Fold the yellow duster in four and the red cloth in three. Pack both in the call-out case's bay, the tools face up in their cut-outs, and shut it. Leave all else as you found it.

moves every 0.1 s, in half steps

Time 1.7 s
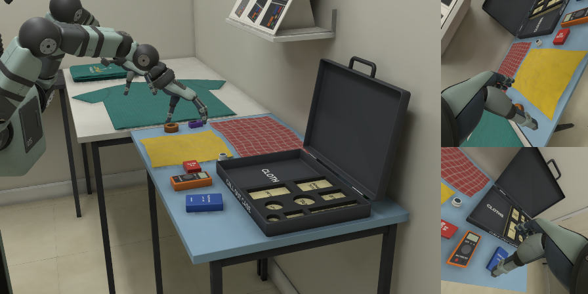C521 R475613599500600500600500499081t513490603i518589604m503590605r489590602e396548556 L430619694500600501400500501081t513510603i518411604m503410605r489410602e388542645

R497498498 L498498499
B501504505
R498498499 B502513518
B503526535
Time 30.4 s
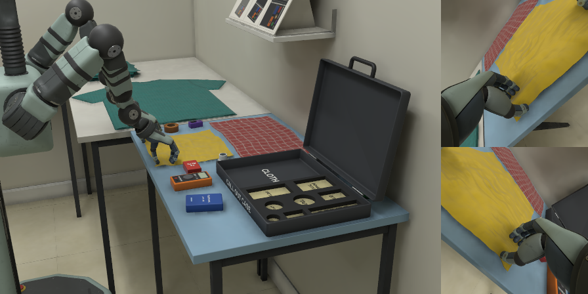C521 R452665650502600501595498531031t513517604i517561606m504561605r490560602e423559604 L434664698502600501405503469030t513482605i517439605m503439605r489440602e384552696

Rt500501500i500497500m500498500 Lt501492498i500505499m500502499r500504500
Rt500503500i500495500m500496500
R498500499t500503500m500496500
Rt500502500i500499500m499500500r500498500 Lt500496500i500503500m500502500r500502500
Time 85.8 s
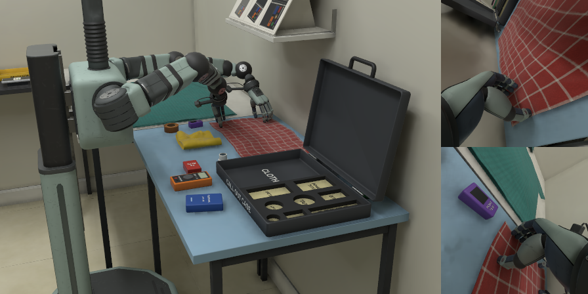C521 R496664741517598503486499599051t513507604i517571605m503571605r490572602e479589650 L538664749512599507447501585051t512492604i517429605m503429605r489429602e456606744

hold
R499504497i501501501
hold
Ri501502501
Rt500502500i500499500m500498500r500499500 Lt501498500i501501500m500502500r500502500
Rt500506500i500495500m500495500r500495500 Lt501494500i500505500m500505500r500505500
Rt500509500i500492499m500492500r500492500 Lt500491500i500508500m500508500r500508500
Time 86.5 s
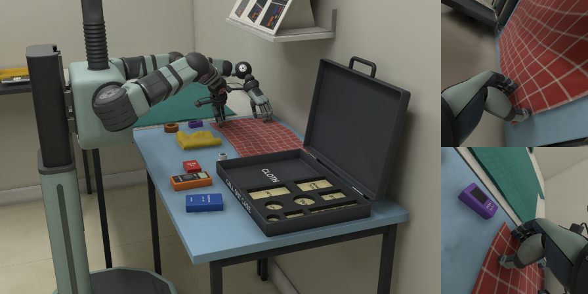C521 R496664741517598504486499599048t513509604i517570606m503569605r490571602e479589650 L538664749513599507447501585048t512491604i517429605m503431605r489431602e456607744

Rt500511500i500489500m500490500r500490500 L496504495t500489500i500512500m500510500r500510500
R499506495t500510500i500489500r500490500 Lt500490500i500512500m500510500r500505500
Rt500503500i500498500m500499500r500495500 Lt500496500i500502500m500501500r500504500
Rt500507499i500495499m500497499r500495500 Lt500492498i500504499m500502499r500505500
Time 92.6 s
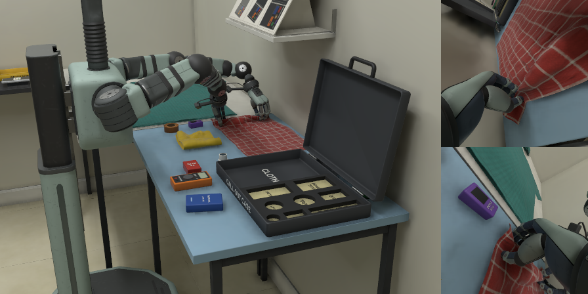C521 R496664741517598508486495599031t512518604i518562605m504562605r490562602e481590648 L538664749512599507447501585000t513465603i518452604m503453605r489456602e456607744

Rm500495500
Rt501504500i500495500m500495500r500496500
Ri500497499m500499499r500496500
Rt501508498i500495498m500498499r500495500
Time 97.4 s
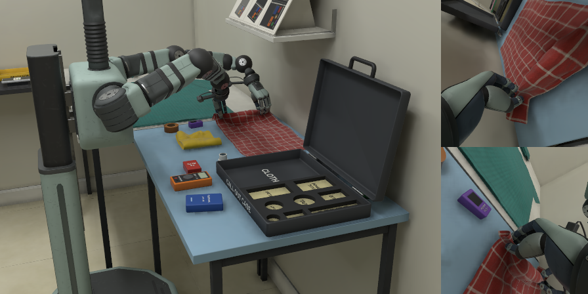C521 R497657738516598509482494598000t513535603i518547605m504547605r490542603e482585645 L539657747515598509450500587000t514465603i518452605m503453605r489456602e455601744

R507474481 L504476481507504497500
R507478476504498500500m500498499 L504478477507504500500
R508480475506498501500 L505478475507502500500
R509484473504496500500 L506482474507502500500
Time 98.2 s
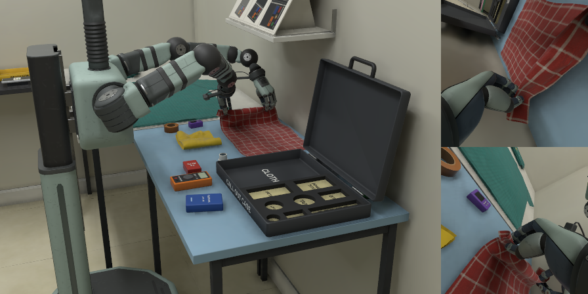C521 R502650728514598516478488597000t513535603i518547605m504547605r490542603e488579632 L543650738517597519455490589000t514465603i518452605m503453605r489456602e458592736

R510494471504496500500e517506468 L507494469507502497500
R511496469504496500500 L506494471507504497500
R510498468503498502500 L507498469507504500500
R509498470503498502500 L509500470507504500500
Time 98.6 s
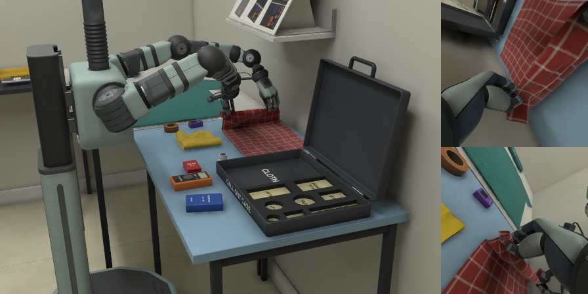C521 R505650722513597519477484596000t513535603i518547605m504547605r490542603e491579625 L545650732519595524457486589000t514465603i518452605m503453605r489456602e460589731

R509502470504496500500 L508502472505504499500
R509508470 L506506471505504499500
R509510473503498502500 L505508473507502500500
R508512475503496502500 L505510475507502500500
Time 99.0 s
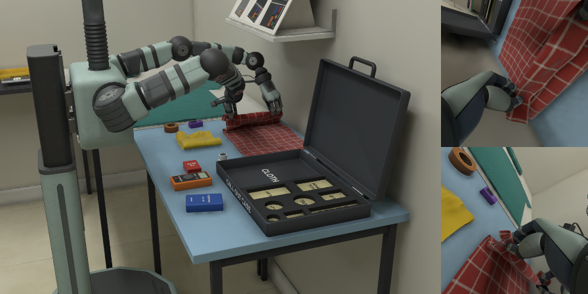C521 R507651716512597522475482595000t513535603i518547605m504547605r490542603e493580619 L548651727520594528459482589000t514465603i518452605m503453605r489456602e462589727

R509514473504496500500 L505512475505504499500
R506518474504498500500 L505514475504504500500
R505518475503500502500 L504516477506502501500
R507518476503500502500 L502518478506500501500
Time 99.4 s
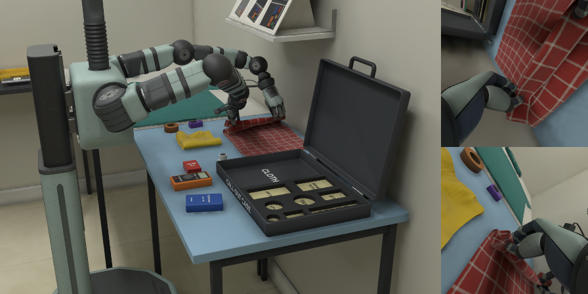C521 R509655710511596525473479594000t513535603i518547605m504547605r490542603e495583614 L550655722520593532461478589000t514465603i518452605m503453605r489456602e464592723

R505518480506500501500 L503518479506500501500
R504520481506500501500 L501518482
R502518485504500500500 L499516486503500502500
R502512489 L499510490
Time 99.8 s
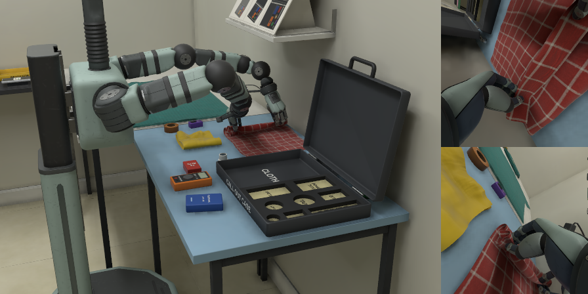C521 R510660707510595528474475593000t513535603i518547605m504547605r490542603e497586610 L551659718519592534461475589000t514465603i518452605m503453605r489456602e465595720

R500508493502500501500 L497508493
hold
hold
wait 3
R497500501 L495498501
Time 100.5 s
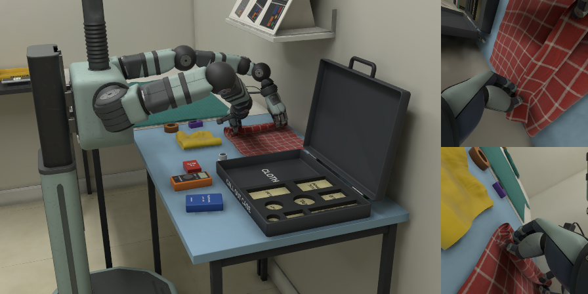C521 R510660706509595529474474593000t513535603i518547605m504547605r490542603e497587609 L551660718519592534461475589000t514465603i518452605m503453605r489456602e466596719

hold
R497498501
L496500500
hold
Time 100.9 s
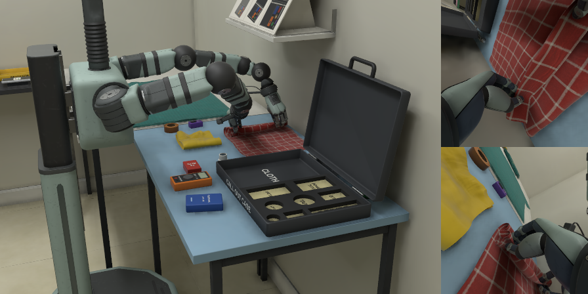C521 R510660707509595529474474593000t513535603i518547605m504547605r490542603e497587609 L551660719519592534461475589000t514465603i518452605m503453605r489456602e465596720

hold
R496500502
R495500504 L496498500
R495498509 L495498501
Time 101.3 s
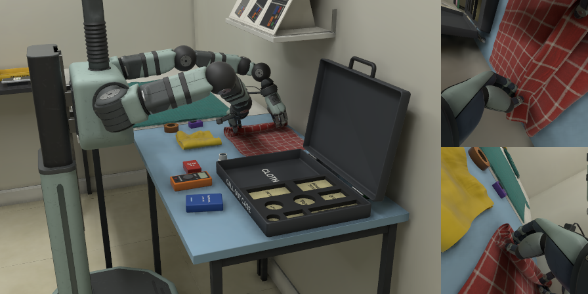C521 R510661707509595529474474593000t513535603i518547605m504547605r490542603e497587610 L551660719519592534461475589000t514465603i518452605m503453605r489456602e465597720

R493498512 L492498502
R493498512 L492498502
R493498512 L495498501
R493498512 L495498501
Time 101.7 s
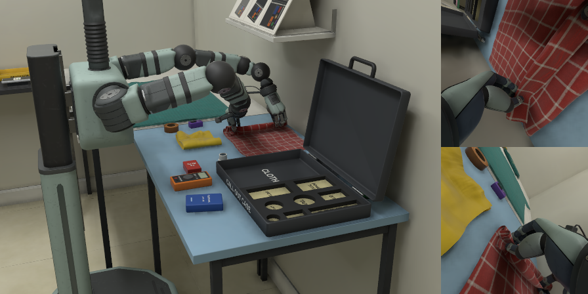C521 R509660710509595529474474593000t513535603i518547605m504547605r490542603e497588612 L551660719519592534461475589000t514465603i518452605m503453605r489456602e465596720

R493500512 L495498501
R494500510 L495498501
R495498509 L493498500
R496498507 L493498500
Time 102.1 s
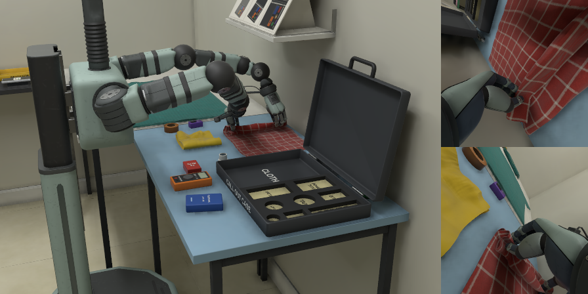C521 R508661713509595529474474593000t513535603i518547605m504547605r490542603e497588615 L550660720519592534461475589000t514465603i518452605m503453605r489456602e465595720

R495498504
L496500500502500501500
hold
L495498497
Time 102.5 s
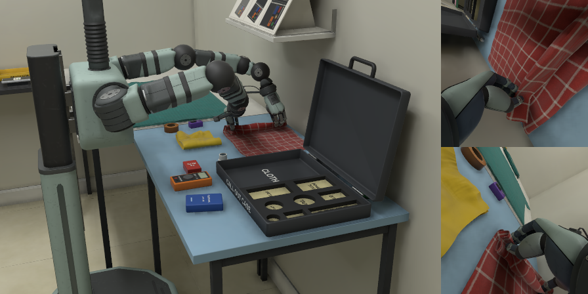C521 R508661713509595529474474593000t513535603i518547605m504547605r490542603e497588615 L550660720518592535461474588000t514465603i518452605m503453605r489456602e465596720

hold
hold
hold
R497494501498500499500 L495494501498498499500
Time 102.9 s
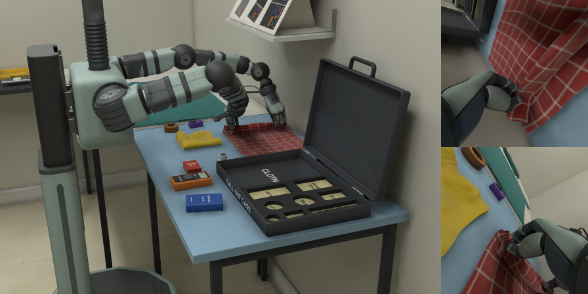C521 R508660713509595529474474593000t513535603i518547605m504547605r490542603e497588615 L550660720518592535461474588000t514465603i518452605m503453605r489456602e465595720

R497488505 L495490504497498498500
R494480510497502498500e497494510 L492484509496498500500
R493476512495502497500 L489480510494500499500
R492476514494502499500 L490478513494498499500
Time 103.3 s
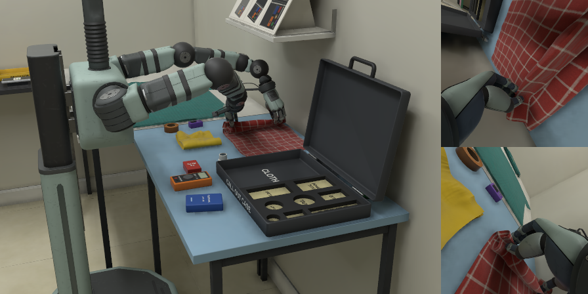C521 R507657715511596526474477594000t513535603i518547605m504547605r490542603e496585617 L550657722518593532460477589000t514465603i518452605m503453605r489456602e464593722

R492476516494502499500 L489480514494498499500
R492478516494502499500 L489482514494498499500
R491478518 L490484517494498499500
R490480517497502498500 L488484516494498499500
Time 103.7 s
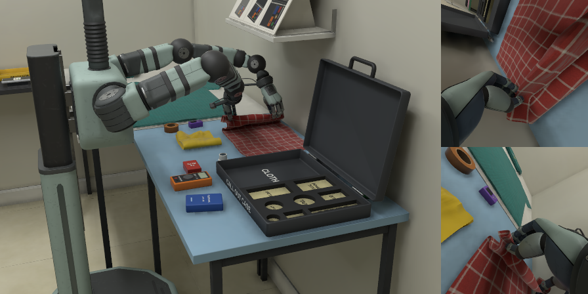C521 R506652719512597522475481595000t513535603i518547605m504547605r490542603e493582621 L548653726519594528458482589000t514465603i518452605m503453605r489456602e463591726

R490480520495502497500 L488484516495498497500
R489482522494502499500 L488486516497500498500
R489484522494502499500 L489488519496500500500
R491486518 L490490517496498500500
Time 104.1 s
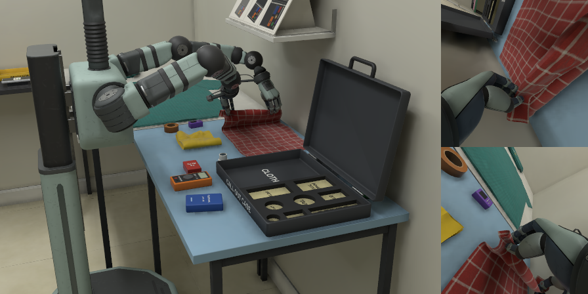C521 R504649724513598518477486596000t513535603i518547605m504547605r490542603e490579627 L546650730519595524457486589000t514465603i518452605m503453605r489456602e461590730

R491490515497502498500 L490492513
R494492510 L490492508498500499500
R496494507498502499500 L492494505
R496496502
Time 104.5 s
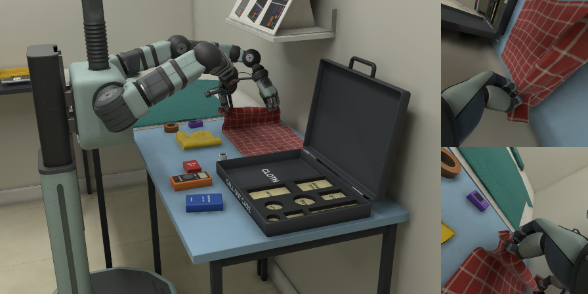C521 R503647727515598515478488597000t513535603i518547605m504547605r490542603e488578630 L545649733520595523457488589000t514465603i518452605m503453605r489456602e460589732

L497498498
hold
hold
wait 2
L499498495
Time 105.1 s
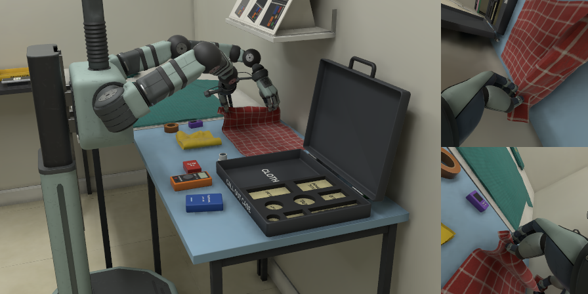C521 R503647727515598515478488597000t513535603i518547605m504547605r490542603e488578631 L545649733520595523457488589000t514465603i518452605m503453605r489456602e460589732

hold
hold
R498498496
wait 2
R500500493502500501500 L497500493
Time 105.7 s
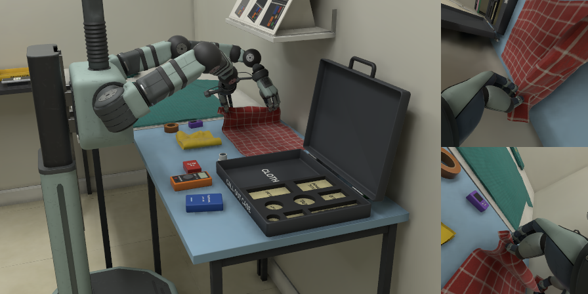C521 R503647727515598515478488597000t513535603i518547605m504547605r490542603e488578630 L546649733520595523457488589000t514465603i518452605m503453605r489456602e460590732

R503502488 L498502487502500501500
R504504481504498500500 L501502482504500500500
R505506475506496501500 L503504479504502500500
R506510474506496501500 L504506477504502500500
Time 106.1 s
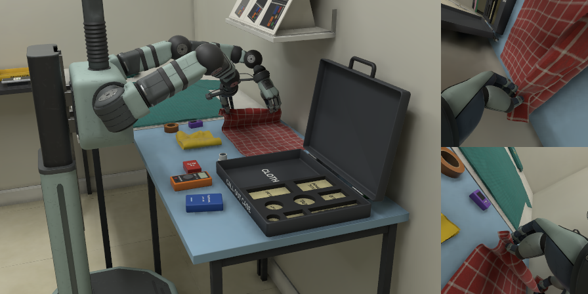C521 R504648724514597518477485596000t513535603i518547605m504547605r490542603e490578626 L547650730519595525457486589000t514465603i518452605m503453605r489456602e461590729

R505512475506498501500 L503508479506502501500
R504512477506498501500 L503508479506500501500
R504512477506498501500 L502510480504500500500
R506512478506498501500 L502510480504502500500
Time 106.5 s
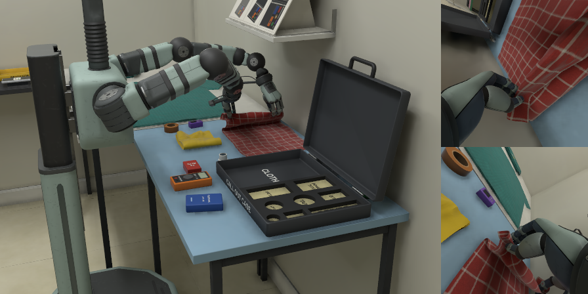C521 R505651719512596523475480595000t513535603i518547605m504547605r490542603e493581621 L548652726519594528458482589000t514465603i518452605m503453605r489456602e463590726

R505514480505498503500 L501512482506502501500
R504516481505498503500 L500512484506502501500
R504518481506498501500 L500512484504502500500
R505518484506500501500e513528482 L501514487504502500500
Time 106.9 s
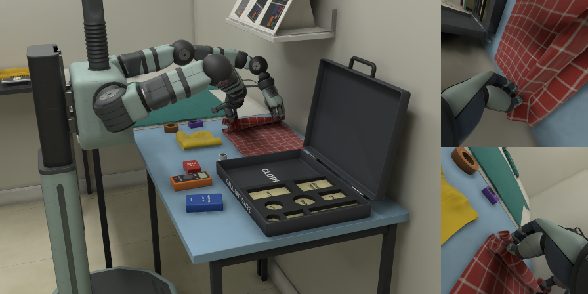C521 R507655715510596528474476593000t513535603i518547605m504547605r490542603e495584616 L549655723518593531460478589000t514465603i518452605m503453605r489456602e464592723

R504520486506500501500 L501516487504502500500
R503518488 L498514487504500500500
R502516489504498500500 L499512490504500500500
R500512493 L497508493
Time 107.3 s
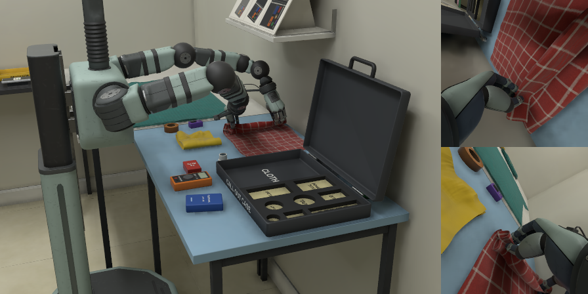C521 R508659713509595531474472592000t513535603i518547605m504547605r490542603e497588613 L550659721518592535460475588000t514465603i518452605m503453605r489456602e465595720

R500508496502500501500 L496506495
R499502497 L495502497
L495500497
hold
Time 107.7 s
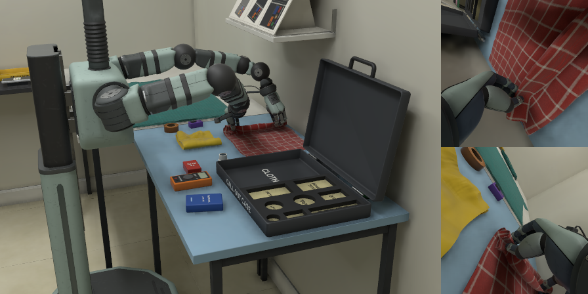C521 R508660712509594532474471592000t513535603i518547605m504547605r490542603e498590612 L550660720518592535460475588000t514465603i518452605m503453605r489456602e465595720

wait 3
L496498500
R497498501 L495498501
hold
hold
R498500499
hold
Rt500501500i500499500m500500499r500502500 Lt500492497i499505498m500501499r500498500
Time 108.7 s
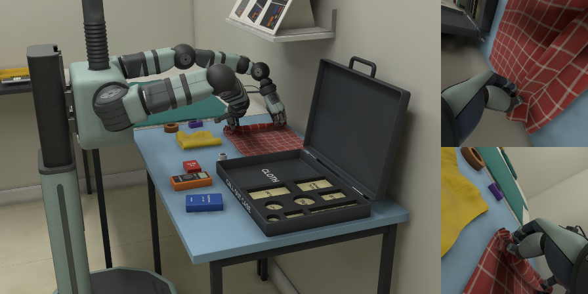C521 R508660712509594532474471592000t513535603i518547605m504547605r490542603e498590613 L550660720518592535460475588000t514465603i518452605m503453605r489456602e465595720

R499498497t500489502i500510501m500511501r499514501 L496498495t499507501i499493501m500490501r500491501
R499496497498500499500t500476502i500521501m500520501r500522501 L496498495498500499500t499523502i500480501m500482501r500475501
R500496496495500497500t500473501i500523500m500522500r500523500 L497496493497500498500t499529502i500476501m500480501r500473499
R499496495495500497500i500517499m500516499 L496496495497500498500m500484500
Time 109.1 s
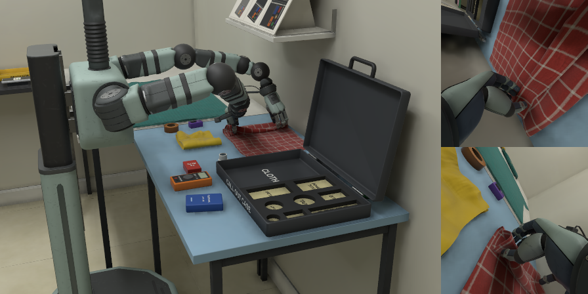C521 R509660712510595530474473593037t513515605i518565606m504564606r489562604e497589613 L551660719519592533460476589034t513483605i518435606m503437606r489435604e465595720

R499496495496500500500i500508499r500510499 L496496495497500498500m500490500
R499496495494500499500r500506499 L497496493497500498500
R500496496494500499500r500504499 L497496493497502498500
R500496496496500500500 L497496493497502498500
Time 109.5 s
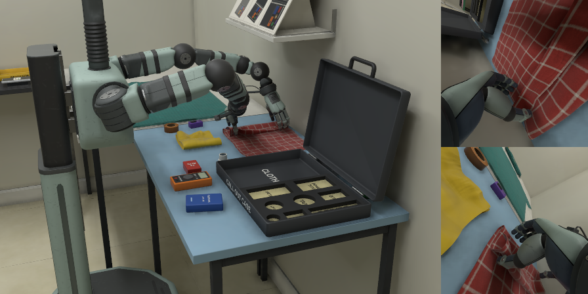C521 R509660711510596526473477594054t513506605i518573605m504572605r489572602e497586614 L551659719520593531460479589054t512494605i518428606m503427606r489427602e465595721

R501496494497500498500 L497496493497500498500
R500494493495500497500 L497496493497498498500
R499494495494500499500 L497494493497500498500
R498496496494500499500 L496496495497500498500
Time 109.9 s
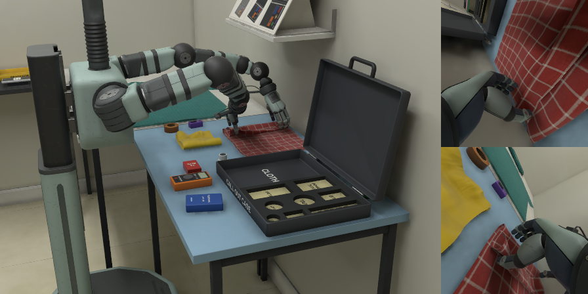C521 R509659709511597523473481594054t513506605i518573605m504573605r489573602e496584614 L551658717521594528460482590054t512494605i518428606m503427606r489426602e465595721

R500496496495500497500 L496498495497500498500
R499496495497500498500 L496496495497500498500
R499496495496500500500 L497494493497500498500
L497496493497500498500
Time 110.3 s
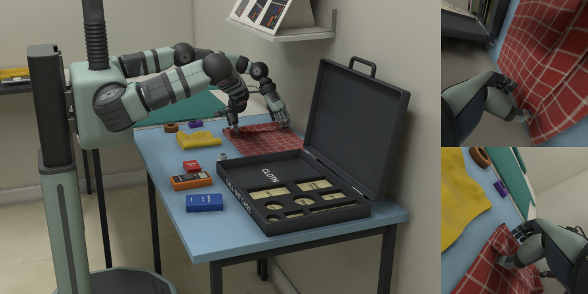C521 R510658708513597519473485595054t513506605i518573605m504573605r489573602e495582615 L551658716522594526460485590054t512494605i518428606m503427606r489426602e465594722

R499498497498500499500
R499498497498500499500
hold
hold
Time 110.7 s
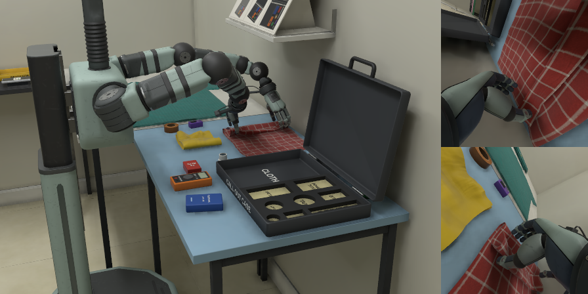C521 R510658708513598518473486595054t513506605i518573605m504573605r489573602e495582615 L552658716523594525460486590054t512494605i518428606m503427606r489426602e465594722

hold
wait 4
R496500500496500500500 L495498501497500498500
R493500500490500501500 L492498505492500498500
R489500503486500501500 L491498507487500495500
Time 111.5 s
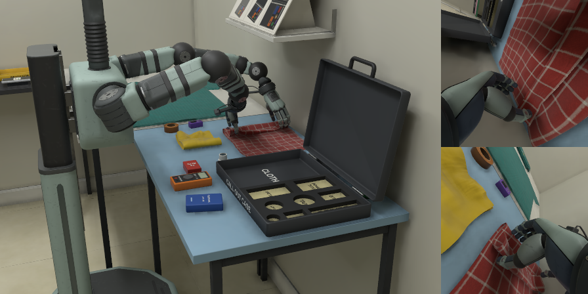C521 R509658708513598513473491596054t513506605i518573605m504573605r489573602e494581617 L551658717524595521460490591054t512494605i518428606m503427606r489426602e464594723

R486502503481500500500 L491502507485500494500
R487502502479500499500 L491504507484500492500
R489502498478500501500 L492504505484500492500
R490504497480500502500 L495504501486500492500
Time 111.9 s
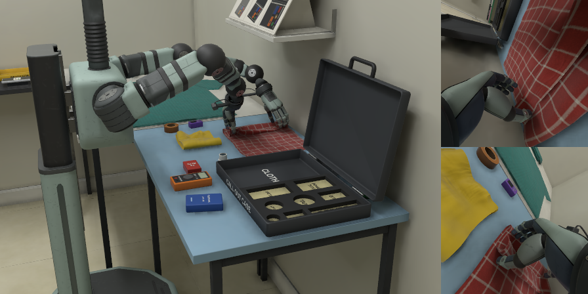C521 R507660708512599497473506596054t513506605i518573605m504573605r489573602e491578624 L551659718529595509460504591054t512494605i518428606m503427606r489426602e463596728

R490506497480500502500 L497504498486500492500
R491508495480500502500 L497506493485500494500
R495506492483502501500 L497508493485500494500
R497504489487502499500 L497506489489500496500
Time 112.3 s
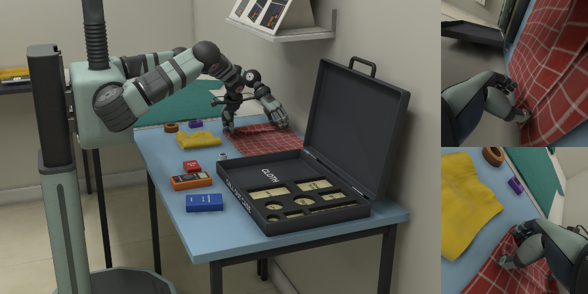C521 R506661707511598483474519595054t513506605i518573605m504573605r489573602e487577631 L551661717534594499460516590054t512494605i518428606m503427606r489426602e462600732

R501502487491500499500 L499502486493500496500
R502500485494500499500 L500498484495500497500
R503498483497500498500 L500498484497500498500
R502498485 L499498486
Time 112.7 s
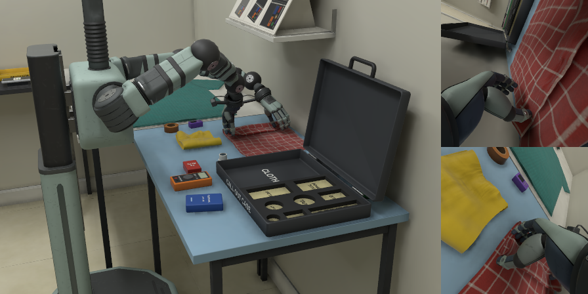C521 R506661704512597479474523594054t513506605i518573605m504573605r489573602e487576632 L552661714536593495460520590054t512494605i518428606m503427606r489426602e462602732

R505498484498500499500 L499496486498500499500
R505498484 L499496486
R504498486 L499498486
R502498485 L499498486
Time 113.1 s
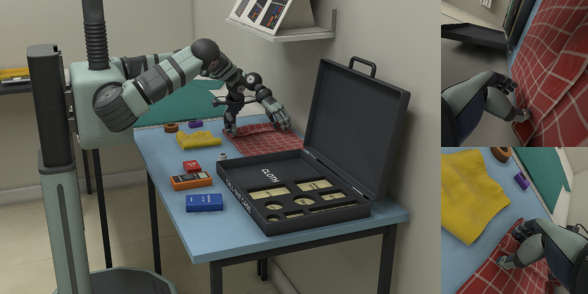C521 R508661701512597478474524593054t513506605i518573605m504573605r489573602e487575630 L553661712536593495460520590054t512494605i518428606m503427606r489426602e462602731

R503498483 L499496486498500499500
R505498484 L499496486
R504498486 L499498486
R504498486 L499498486498500499500
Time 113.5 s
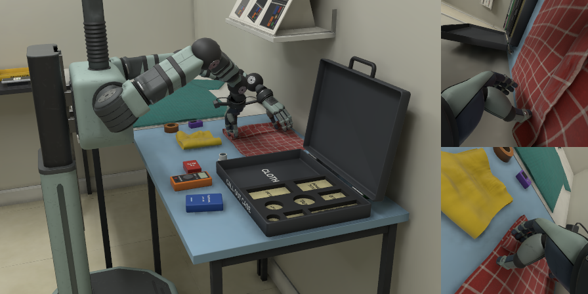C521 R509661698512597478474524593054t513506605i518573605m504573605r489573602e488574628 L553661709536593494461521589054t512494605i518428606m503427606r489426602e463602730

R505498484 L499498486
R505498484 L501496487
R504498486 L501496487
R504498486e507508492 L498498487
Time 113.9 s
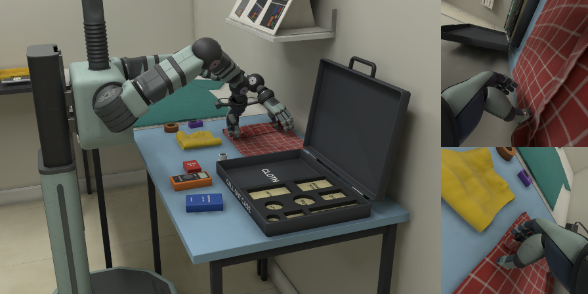C521 R510661695512597478474524593054t513506605i518573605m504573605r489573602e488574625 L554660706537593493461522589054t512494605i518428606m503427606r489426602e463603728

R503498488 L498498487
R502498489499500502500
L497496493
R499498497 L496498495
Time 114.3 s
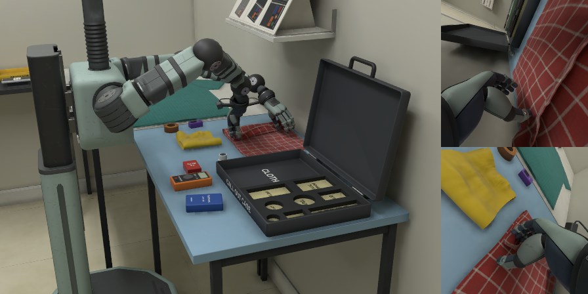C521 R511661693511597478473524593054t513506605i518573605m504573605r489573602e489574624 L555660705537593493461522589054t512494605i518428606m503427606r489426602e464603728

hold
hold
hold
hold
hold
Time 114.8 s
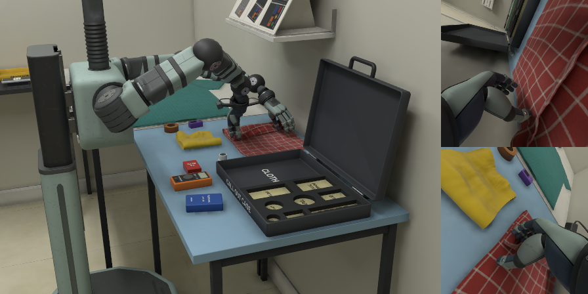C521 R511661693511597478473524593054t513506605i518573605m504573605r489573602e489574624 L555660705537593493461522589054t512494605i518428606m503427606r489426602e464603727

hold
hold
L497490498
L495484497503500502500
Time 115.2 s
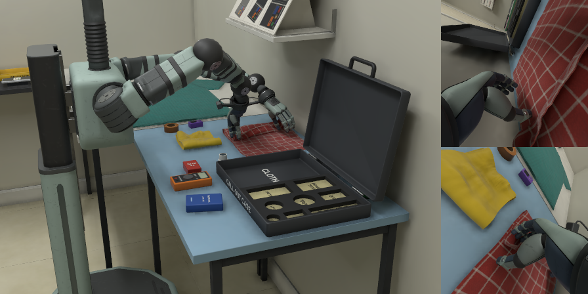C521 R511661693511597478473524593054t513506605i518573605m504573605r489573602e489574624 L555659705537593493461522589054t512494605i518428606m503427606r489426602e464602728

L496476495506500501500
L495474497508500502500
L491476507508500502500
L487484518505500503500
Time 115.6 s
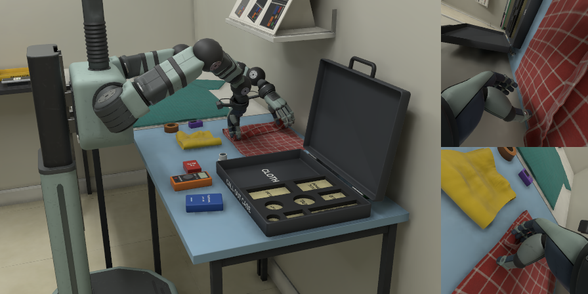C521 R511661693511597478473524593054t513506605i518573605m504573605r489573602e489574624 L554655706535594499460516590054t512494605i518428606m503427606r489426602e464596726

L486492524503500502500
L487496525503500502500
L487496525
L486500524
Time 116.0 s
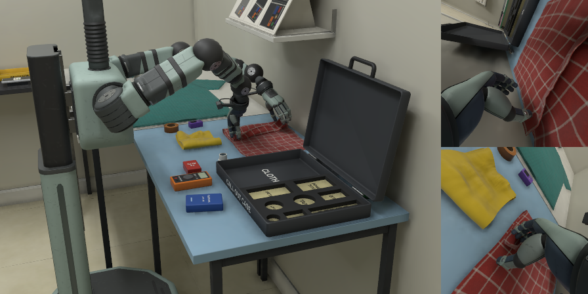C521 R511661693511597478473524593054t513506605i518573605m504573605r489573602e489574624 L552654712534594500460514591054t512494605i518428606m503427606r489426602e462595729

L484504523
L487508522
L488512516
L488518512498500499500
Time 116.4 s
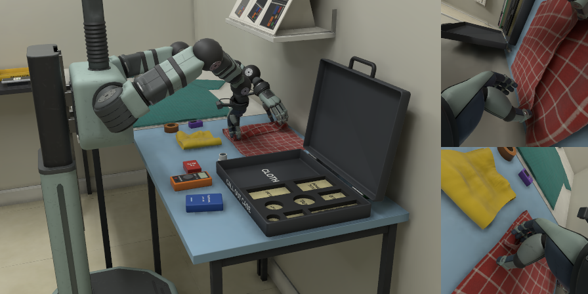C521 R511661693511597478473524593054t513506605i518573605m504573605r489573602e489574624 L550657717534594500460514591054t512494605i518428606m503427606r489426602e461595732

L492520505495500497500
L497520498493500496500
L498514496493500496500
L498508496495500497500
